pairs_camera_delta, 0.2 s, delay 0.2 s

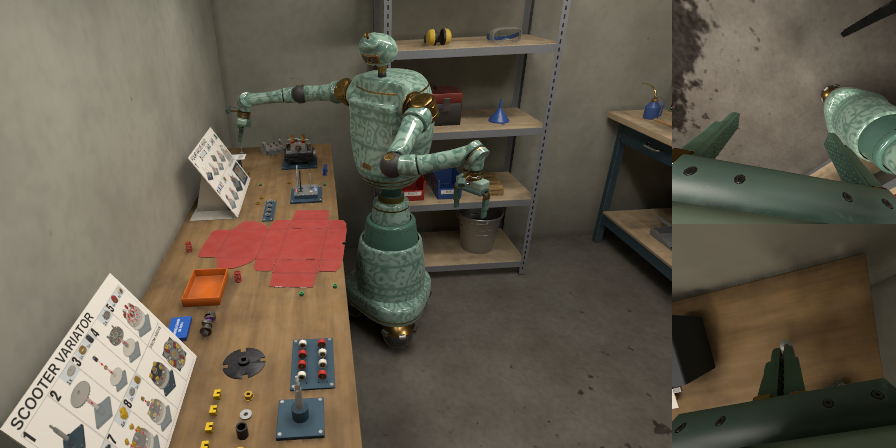R -513 -454 2521, -22 88 43, -5 -45 89, 3. L 481 -53 1696, 4 89 46, -60 -34 72, 110. Base. Camera 832, -4 -89 -46

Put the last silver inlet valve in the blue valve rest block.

R: position x=+3 y=-8 z=-9 rotation rx=+0.0 ry=-0.4 rz=-0.3 grip=-3 | L: position x=+0 y=+0 z=+0 | base forward=+0 left=+0 turn_left=+0.0
